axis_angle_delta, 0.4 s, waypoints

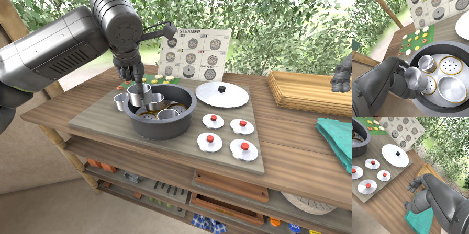R 455 -326 243, -1 0 -100, 100 0 -1, 33, tips 15 23 124, 23 71 125, 7 71 125, -10 40 66, -21 39 59. L 591 151 168, 0 0 -100, -93 -35 0, 47, tips 16 -5 125, 15 -89 126, 6 -45 63, -10 -43 56, -22 -42 51. Base. Camera 193 5 380, 77 6 -63, 6 -100 -1

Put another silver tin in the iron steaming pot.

right position: 0.0 0.0 0.0; gripper: 3.3; thumb: 0.0 -0.1 0.0; index: 0.0 0.0 0.0; middle: 0.0 0.0 0.0; ring: 0.0 0.0 0.0; little: -0.1 0.0 0.0
left position: -0.1 -0.1 -6.5; rotation: 0.56 0.82 -0.13 0.1; gripper: 3.2; thumb: 0.1 -1.7 0.0; index: 0.1 1.7 0.0; middle: 0.0 0.0 0.0; ring: 0.0 0.1 0.0; little: 0.0 0.0 0.0
